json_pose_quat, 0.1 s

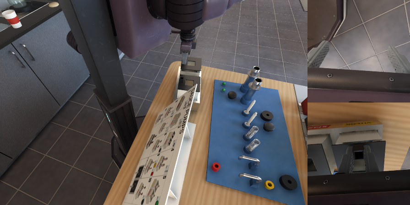R 283 -69 946, 1 0 -100, 77 63 0, 18. L 60 330 544, 0 0 -100, 0 100 0, 110. Base. Camera -268 -519 1478, 38 50 -78, 77 -63 -3
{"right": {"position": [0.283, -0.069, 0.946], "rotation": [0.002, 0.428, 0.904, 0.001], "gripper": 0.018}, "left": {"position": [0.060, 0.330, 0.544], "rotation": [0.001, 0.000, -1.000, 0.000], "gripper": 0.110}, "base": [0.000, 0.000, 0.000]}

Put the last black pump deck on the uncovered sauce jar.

{"right": {"position": [0.283, -0.069, 0.941], "gripper": 0.000}, "left": {"position": [0.060, 0.331, 0.543], "rotation": [0.000, 0.000, -1.000, 0.000]}}
